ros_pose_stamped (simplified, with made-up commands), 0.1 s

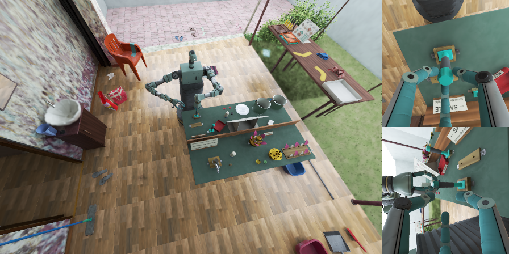R 422 -186 222, 40 81 -42, -48 -20 -85, 48, tips 0 -32 146, 28 16 146, -27 16 146. L 479 -8 190, 0 0 -100, -34 94 0, 32, tips 0 25 146, 20 -12 147, -21 -12 147. Base. Camera 1392 -296 1570, -44 10 -89, 19 98 2
right_pose: {position: {x: 0.4221, y: -0.1864, z: 0.2224}, orientation: {x: -0.774, y: 0.332, z: -0.030, w: 0.539}}
right_gripper: {position: 0.0478}
right_thumb: {thumb_x: 0.0000, thumb_y: -0.0319, thumb_z: 0.1464}
right_index: {index_x: 0.0277, index_y: 0.0161, index_z: 0.1465}
right_middle: {middle_x: -0.0274, middle_y: 0.0159, middle_z: 0.1463}
left_pose: {position: {x: 0.4786, y: -0.0084, z: 0.1901}, orientation: {x: 0.174, y: -0.985, z: -0.001, w: 0.000}}
left_gripper: {position: 0.0321}
left_thumb: {thumb_x: 0.0000, thumb_y: 0.0246, thumb_z: 0.1462}
left_index: {index_x: 0.0200, index_y: -0.0118, index_z: 0.1467}
left_middle: {middle_x: -0.0210, middle_y: -0.0125, middle_z: 0.1465}
base: {forward: 0.0000, left: 0.0000, turn_left: 0.000}

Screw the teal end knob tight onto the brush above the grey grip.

right_pose: {position: {x: 0.4221, y: -0.1864, z: 0.2225}, orientation: {x: -0.774, y: 0.332, z: -0.030, w: 0.539}}
right_gripper: {position: 0.0479}
right_thumb: {thumb_x: 0.0000, thumb_y: -0.0320, thumb_z: 0.1464}
right_index: {index_x: 0.0278, index_y: 0.0161, index_z: 0.1464}
right_middle: {middle_x: -0.0282, middle_y: 0.0154, middle_z: 0.1463}
left_pose: {position: {x: 0.4785, y: -0.0084, z: 0.1902}, orientation: {x: 0.174, y: -0.985, z: -0.001, w: 0.000}}
left_gripper: {position: 0.0143}
left_thumb: {thumb_x: 0.0000, thumb_y: 0.0206, thumb_z: 0.1462}
left_index: {index_x: 0.0150, index_y: -0.0088, index_z: 0.1467}
left_middle: {middle_x: -0.0178, middle_y: -0.0098, middle_z: 0.1465}
